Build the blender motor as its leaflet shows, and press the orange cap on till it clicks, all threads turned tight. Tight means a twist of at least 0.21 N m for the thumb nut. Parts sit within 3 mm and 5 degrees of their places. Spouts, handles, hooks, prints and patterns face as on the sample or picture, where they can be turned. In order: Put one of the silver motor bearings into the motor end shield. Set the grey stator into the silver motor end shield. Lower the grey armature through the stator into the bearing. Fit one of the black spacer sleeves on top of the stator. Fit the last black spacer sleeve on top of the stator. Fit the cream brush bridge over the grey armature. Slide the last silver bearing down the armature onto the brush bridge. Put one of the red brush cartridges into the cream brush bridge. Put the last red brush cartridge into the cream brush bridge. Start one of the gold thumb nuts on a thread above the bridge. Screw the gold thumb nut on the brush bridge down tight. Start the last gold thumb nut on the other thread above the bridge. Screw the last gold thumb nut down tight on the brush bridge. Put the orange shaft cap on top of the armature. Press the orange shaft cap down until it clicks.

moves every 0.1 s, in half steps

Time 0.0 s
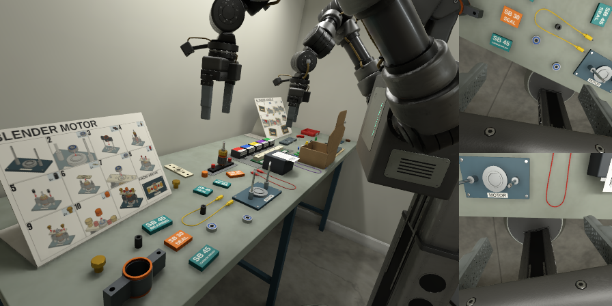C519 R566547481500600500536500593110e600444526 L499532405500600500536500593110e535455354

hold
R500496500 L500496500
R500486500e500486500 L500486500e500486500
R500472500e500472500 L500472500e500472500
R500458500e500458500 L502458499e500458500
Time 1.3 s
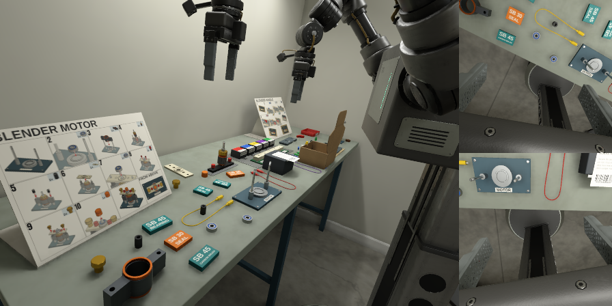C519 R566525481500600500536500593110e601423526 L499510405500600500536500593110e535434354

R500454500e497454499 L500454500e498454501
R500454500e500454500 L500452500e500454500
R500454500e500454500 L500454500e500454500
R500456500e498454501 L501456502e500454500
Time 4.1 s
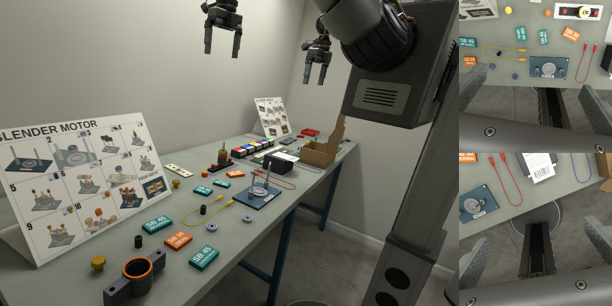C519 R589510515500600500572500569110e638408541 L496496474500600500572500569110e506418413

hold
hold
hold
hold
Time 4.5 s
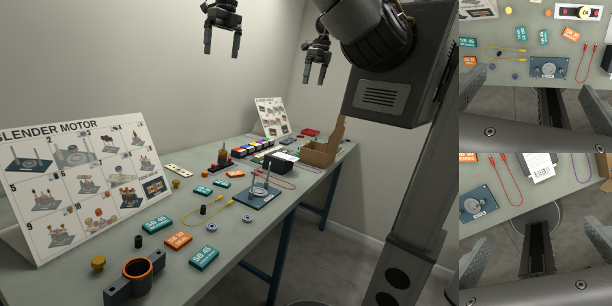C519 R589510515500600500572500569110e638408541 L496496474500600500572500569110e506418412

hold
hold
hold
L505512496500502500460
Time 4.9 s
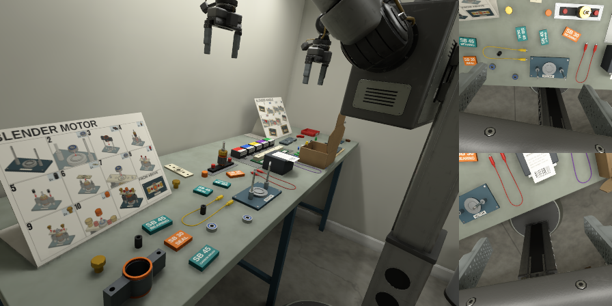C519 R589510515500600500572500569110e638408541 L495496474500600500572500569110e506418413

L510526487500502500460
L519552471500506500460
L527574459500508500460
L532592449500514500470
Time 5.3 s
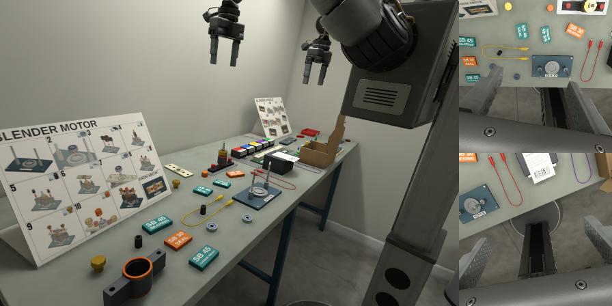C519 R589510515500600500572500569110e638408541 L498502471500600500574500567075e502423408

L535598446500516500500e465546464
L537602445502520499500e468548467
L538604444499520498500e461562472
L538602444499522498500e457576478
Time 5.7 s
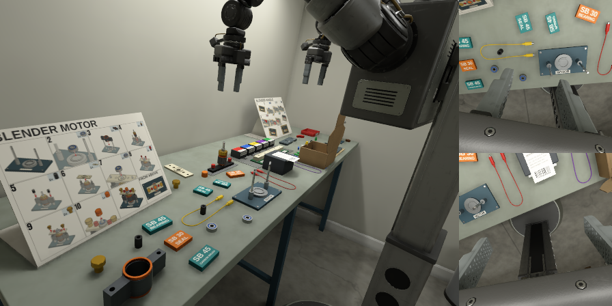C519 R589510515500600500572500569110e638408541 L506524459500600500582500557052e495433402

L537602445500524500500
L534604444500526500500
L537604445500526500500
L538604444500526500500e472586494
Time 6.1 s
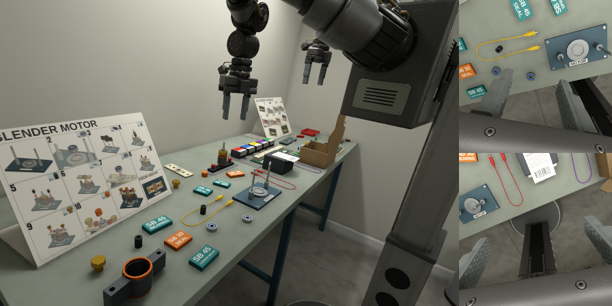C519 R589510515500600500572500569110e638408541 L512545448500600500591500542052e488448400

L538602444500526500500e473594491
L537602445500526500500e475594490
L535602446500524500500
L537606445500524500500e485610484
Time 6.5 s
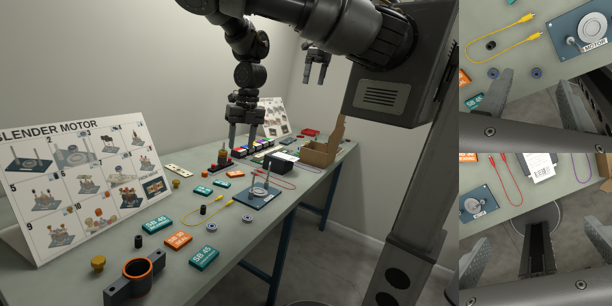C519 R589510515500600500572500569110e638408541 L520565437500600500597500526052e483466399

L535604446500522500500
L535604446500520500500
L535604448500518500500e506612466
L533600453500514500500
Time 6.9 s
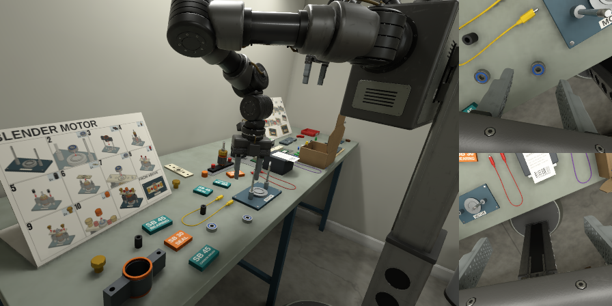C519 R589510515500600500572500569110e639408541 L526585427500600500599500512052e483487395

L528594457500512500500
L518572469502508499500
L510548481
L504522494500502500500
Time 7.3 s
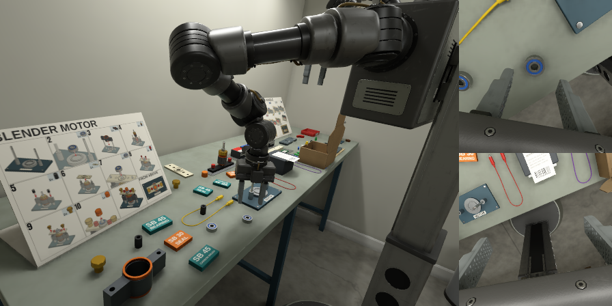C519 R589510515500600500572500569110e638408541 L530600421500600500600500506052e486501388

hold
hold
hold
hold
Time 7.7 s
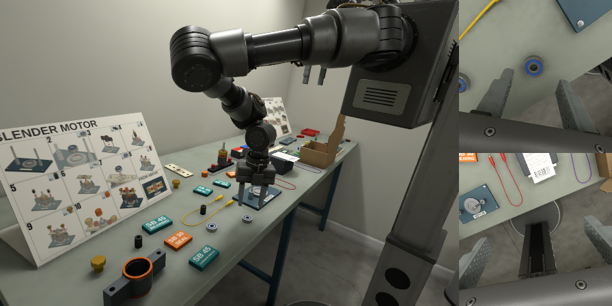C519 R589510515500600500572500569110e638408541 L531601421500600499600500506052e486502389

L499512498502500499500
L499526498
L499544496
L497554499
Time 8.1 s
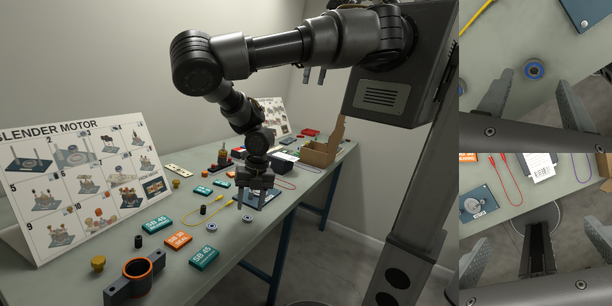C519 R589510515500600500572500569110e638408541 L530605420501600500600499506052e487505387

L497550499
L500534500
L500516500
L502506499
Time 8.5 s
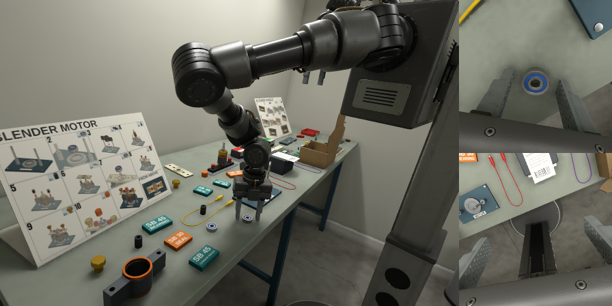C519 R589510515500600500572500569110e638408541 L530613420501600500600499506052e488509386

hold
hold
hold
L500500500500500500460
L500500500500500500460
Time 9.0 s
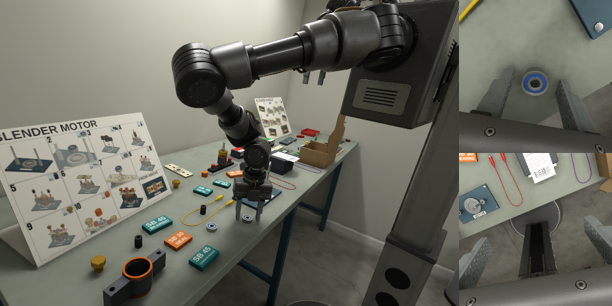C519 R589510515500600500572500569110e638408541 L530613420501600500600499506052e488509386

L500500500500500500460
L500500500500500500460
L500500500500500500466
hold
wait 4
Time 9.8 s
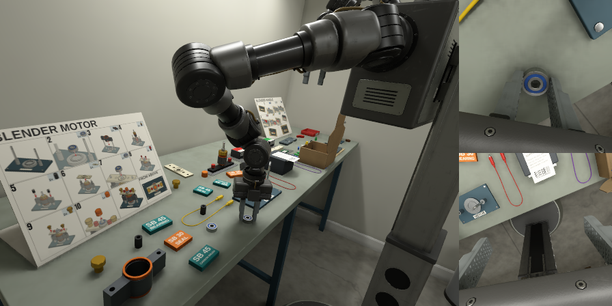C519 R589510515500600500572500569110e638408541 L530613420501600500600499506030e488509386

L500486500
L501472504501502502500e492480512
L505448517501508502500
L514434535500514500500
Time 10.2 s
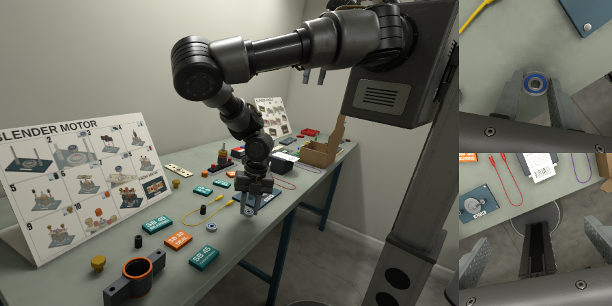C519 R589510515500600500572500569110e638408541 L531607422500600501600500503030e487506388

L534430555498524501500
L555440571498534501500
L574454579498540501500
L577464582498542501500e533494689
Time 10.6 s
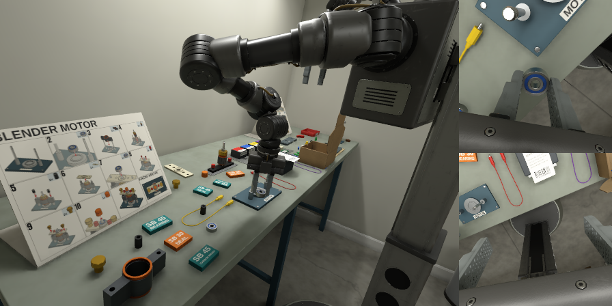C519 R589510515500600500572500569110e638408541 L540596433500600500599500484030e487503413

L568474587500544500500e545486669
L552482596500548500500e544482635
L516498601500546500500e530486576
L480514598500540500500e508490527
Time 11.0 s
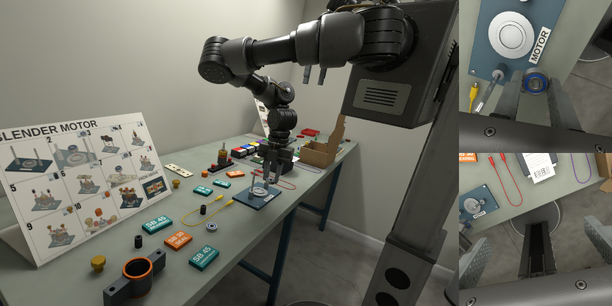C519 R589510515500600500572500569110e638408541 L549593454499600500587500452030e495500440

L462534579502530499500
L463548553502520499500
L478548526
L491536510500504500500
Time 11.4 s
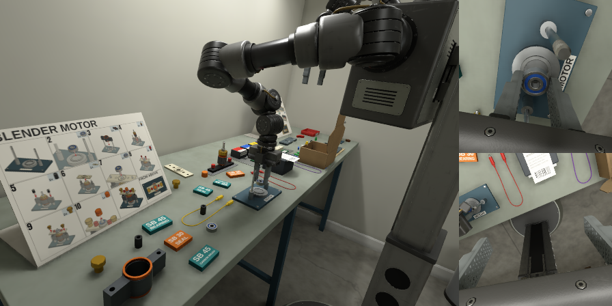C519 R589510515500600500572500569110e638408541 L543602463500600500581500441030e495503439

L500520500
L502508499
hold
hold
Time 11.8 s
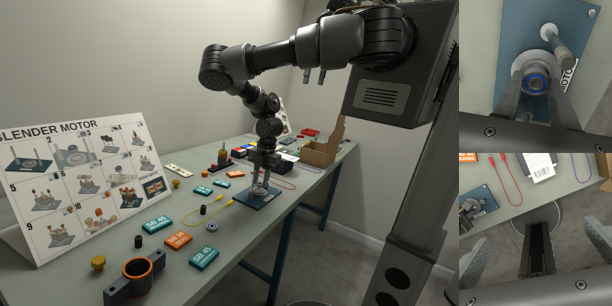C519 R589510515500600500572500569110e638408541 L543603464500600500581500441030e495505439

hold
L499504498
L500508496
L500512496
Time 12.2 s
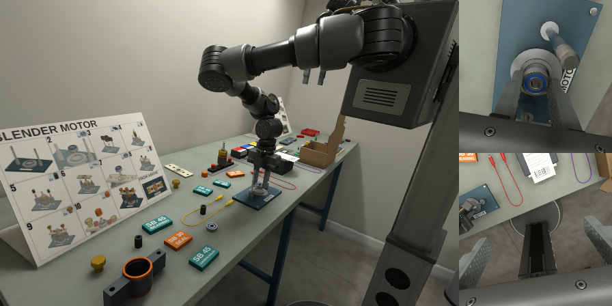C519 R589510515500600500572500569110e638408541 L543604463500600500581500441030e495506438

L501512497
hold
L500504500
hold
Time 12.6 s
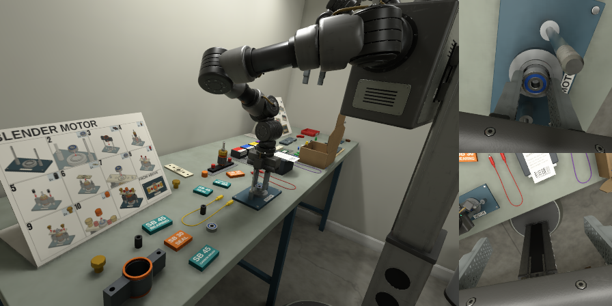C519 R589510515500600500572500569110e638408541 L543606463500600500581500441030e495507438

hold
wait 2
L502502499
L502506499
L500510500
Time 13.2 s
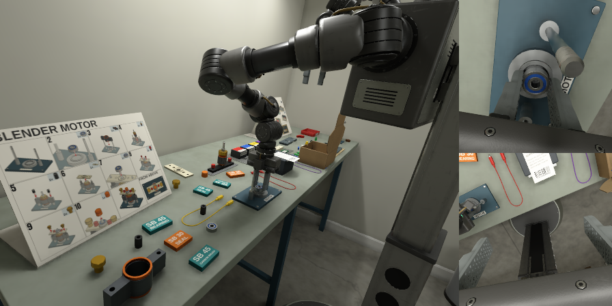C519 R589510515500600500572500569110e638408541 L543607463500600500581500441030e496508438

L500512500
L500514500
L500516500
L500518500
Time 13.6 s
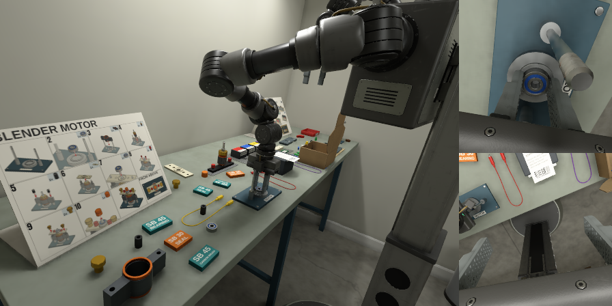C519 R589510515500600500572500569110e638408541 L543608463500600500581500441029e496509437

hold
hold
L500506500
L500500500
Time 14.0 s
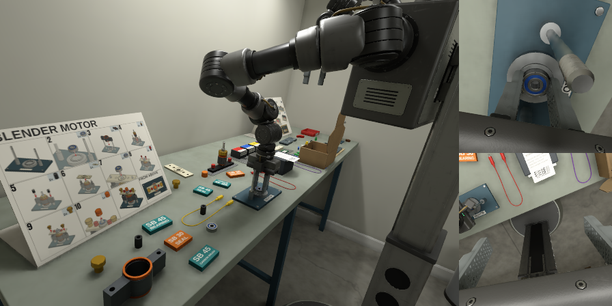C519 R589510515500600500572500569110e638408541 L543609463500600500581500441029e496509437

L499498498
hold
hold
L500498500500500500516
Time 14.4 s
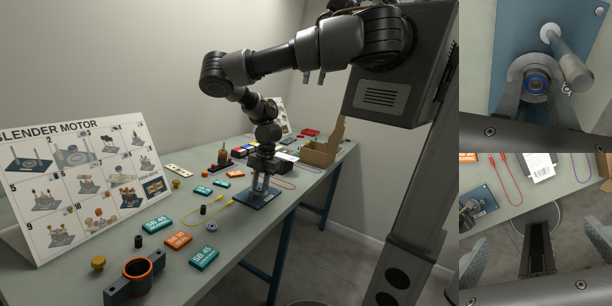C519 R589510515500600500572500569110e638408541 L543609463500600500581500441029e496509437

hold
hold
hold
hold
hold
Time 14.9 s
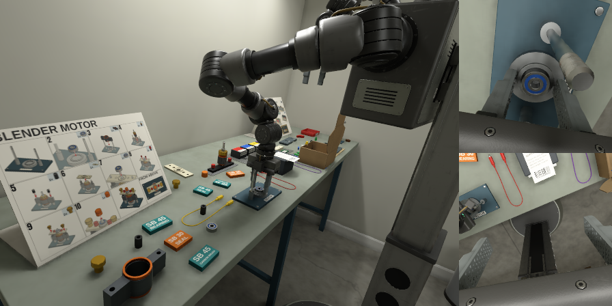C519 R589510515500600500572500569110e638408541 L543608463500600500581500441045e496509437

L499486498500500500537
L495472493
L483456472e478464476
L467452448e463454448
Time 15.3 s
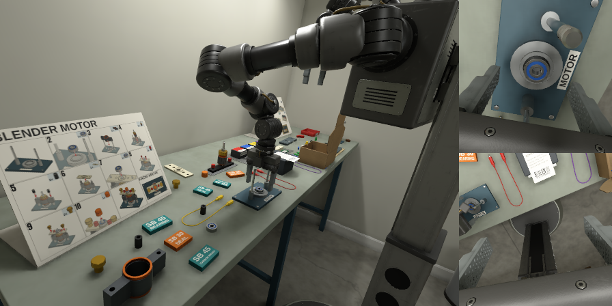C519 R589510515500600500572500569110e638408541 L541602460500600500581500441082e494506436

L451454423500498500500e456454414
L441462409e456460386
L435470401500498500500e460464365
L433474400500498500500e470466353
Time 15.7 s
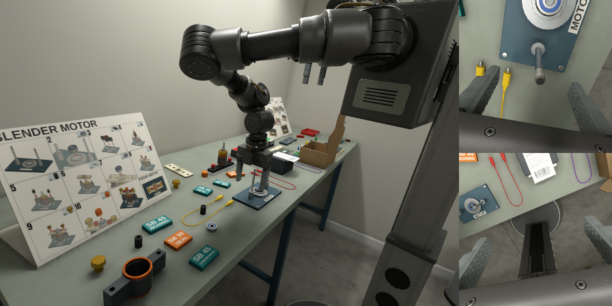C519 R589510515500600500572500569110e638408541 L530595442500600500581500442082e486497415

L435480401500496500500e483470348
L435482401500496500500e495466343
L435482399500496500500
L434484397500496500500
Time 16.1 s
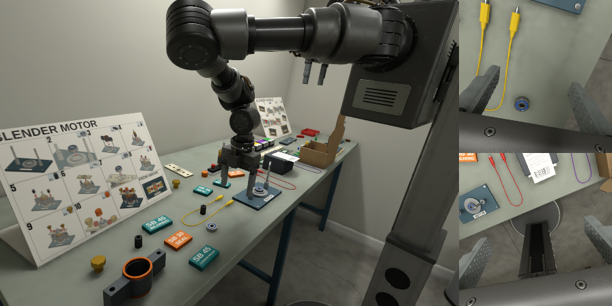C519 R589510515500600500572500569110e638408541 L517591423500600501583500444082e484491385

L434486397500496500500
L435488399498496501500
L433486400498496501500
L433488400500496500500
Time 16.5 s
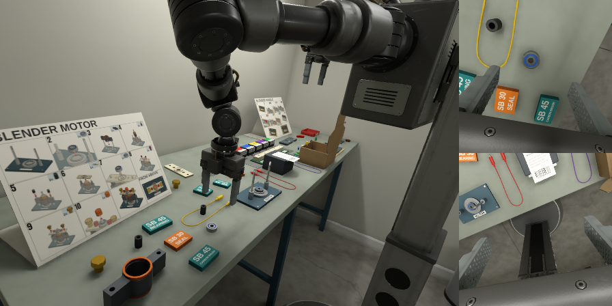C519 R589510515500600500572500569110e638408541 L504589404501600500584500446082e493486356

L434490397500496500500
L435490399
L433492400499496503500
L432494398
